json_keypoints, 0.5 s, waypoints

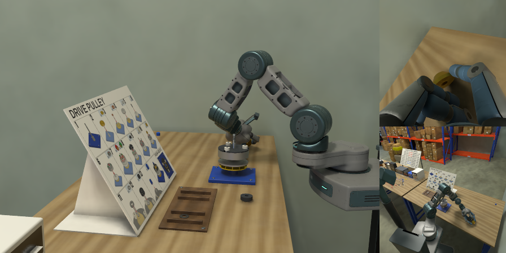R 316 -384 32, -48 -73 -48, 26 40 -88, 0, tips 0 23 127, 29 0 161, 0 -18 95, -28 0 160. Base. Camera 776 1394 473, -12 -97 -21, -99 12 1
{"arm": {"points": [373.4, -296.4, 89.3, 313.0, -388.4, 40.3, 318.2, -380.3, 22.8], "thumb": [0.0, 22.7, 127.0], "index": [29.0, 0.0, 161.1], "middle": [0.0, -17.7, 94.7], "ring": [-28.5, 0.0, 160.1]}, "base": [0.0, 0.0, 0.000]}

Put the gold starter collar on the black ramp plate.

{"arm": {"points": [374.7, -293.5, 90.2, 315.4, -383.8, 36.9, 321.0, -375.2, 19.8], "thumb": [0.0, 28.3, 120.8], "index": [21.1, 0.0, 158.7], "middle": [0.0, -22.3, 94.3], "ring": [-21.5, 0.0, 157.5]}}
